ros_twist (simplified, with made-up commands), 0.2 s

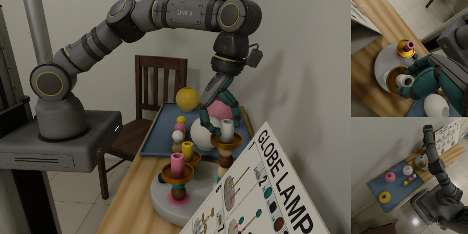R 521 -155 184, 43 1 -90, -90 -3 -43, 28, tips 14 18 104, 18 58 106, 3 57 105. Base. Camera 479 -659 410, -12 92 -38, 99 12 -3

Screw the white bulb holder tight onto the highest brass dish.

twist: {linear: {x: 0.000, y: 0.000, z: 0.000}, angular: {x: 0.00, y: -0.01, z: 0.09}}
gripper: {position: 0.030}
thumb: {thumb_x: 0.000, thumb_y: -0.007, thumb_z: 0.005}
index: {index_x: 0.000, index_y: 0.006, index_z: 0.000}
middle: {middle_x: -0.001, middle_y: 0.011, middle_z: -0.001}
cmd_vel: {linear: {x: 0.000, y: 0.000}, angular: {z: 0.00}}
